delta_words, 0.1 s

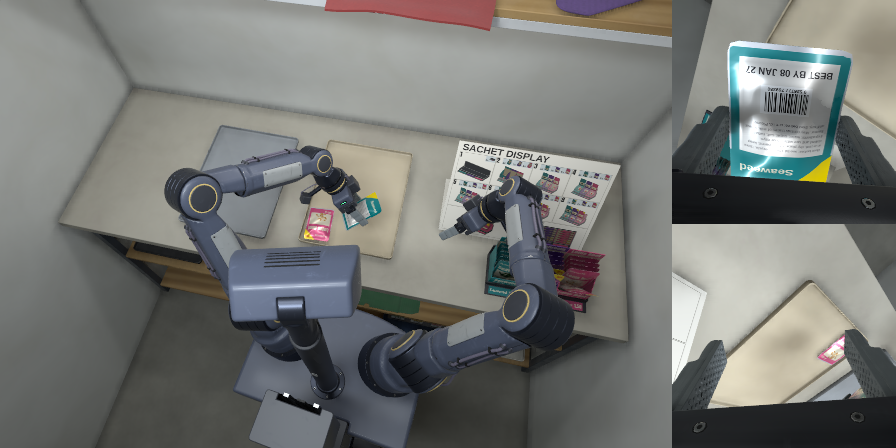R 258 1071 525, -44 89 12, -73 -28 -62, 89. L 9 1107 600, 48 86 -15, -18 27 95, 79. Base. Camera 1305, -5 89 45, 100 5 0

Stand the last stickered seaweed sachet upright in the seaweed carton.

R left 53 up 20 away 18 tipaway 11 ccw 13 tipleft 6 L right 29 up 13 near 7 tipaway 6 cw 13 tipright 9 close 5 B500500500
